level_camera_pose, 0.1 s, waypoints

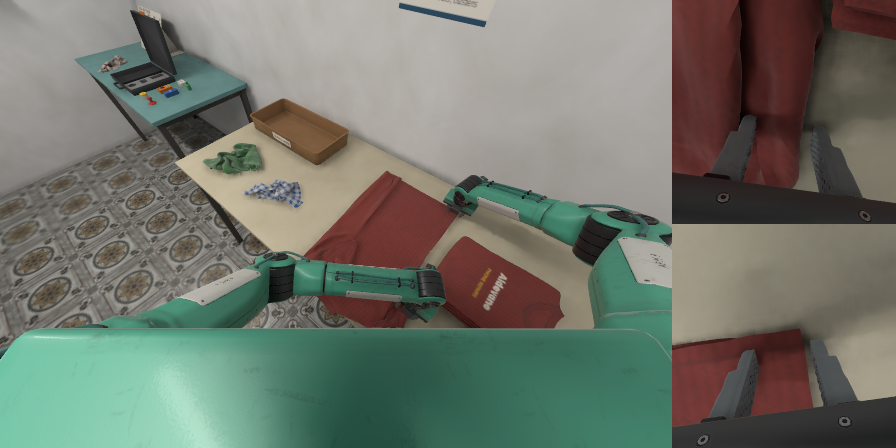R 495 737 579, 25 93 28, 75 0 -66, 45. L 221 742 183, -1 100 0, 75 1 -66, 46. Base. Head 0 55. Camera 1560, 0 82 57, 100 0 0
R624684395525593528575500434045 L555685296499600500575501434046 B500500500 E500500

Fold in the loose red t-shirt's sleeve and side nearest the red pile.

R624685395525593528576500435045 L555687296499600500575501434046 B500499501
